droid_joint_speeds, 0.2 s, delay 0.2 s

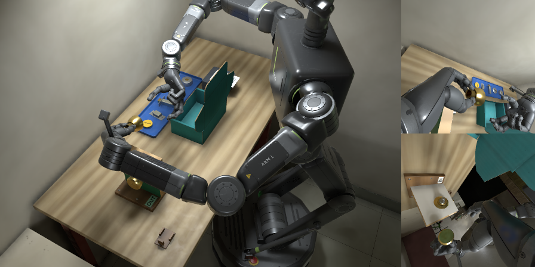R joints 92 45 -109 105 -15 29 -25, 455 3 1073, 53 84 -4, -72 44 -53, 74, tips 15 2 124, 23 92 125, 7 91 125, -10 40 66, -21 39 60. L joints 68 37 -57 69 113 -69 37, 552 107 1084, -46 -80 -38, -86 29 43, 15, tips 15 -29 124, 25 -58 125, 6 -59 124, -10 -43 56, -22 -42 51. Torso joints 358. Base. Camera 343 919 1939, -2 -67 -74, -100 3 0

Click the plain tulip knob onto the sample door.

[0.08, -0.40, -0.04, -0.28, -0.13, -0.11, 0.04, 0.22, 0.000, 0.000, 0.000, 0.000, 0.000, 0.000, 0.000, 0.000, 0.000, 0.000, 0.000, 0.000, 0.000, 0.000, 0.000, -0.19, 0.06, 0.15, -0.13, 0.29, -0.18, -0.08, 1.00, 0.000, 0.000, 0.000, -0.001, 0.005, -0.003, 0.000, 0.000, 0.000, 0.000, 0.000, 0.000, 0.000, 0.000, 0.000, 0.000, 0.000, 0.000, 0.00]
